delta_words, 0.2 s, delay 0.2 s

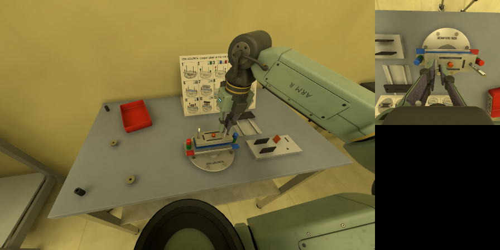R 133 333 318, -1 100 0, -98 -1 -18, 11. Base. Head 2 45. Camera 1328, 0 71 70, 100 0 0

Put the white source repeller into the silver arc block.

R down 9 tipaway 0 close 3 B500500500
